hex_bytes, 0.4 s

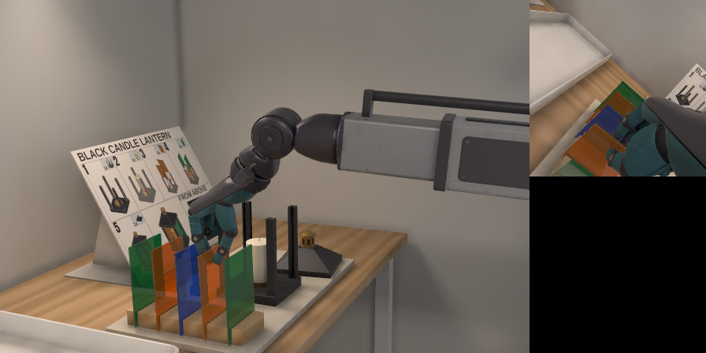R -88 338 1053, 1 100 0, -90 1 43, 1, tips 15 42 121, 23 59 122, 6 56 123, -8 30 73, -16 31 64. Camera 1256, 0 20 98, 100 2 0

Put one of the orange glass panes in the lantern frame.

800800800800800800F127F278182E80181C80180686B82980080381F7F47FE824
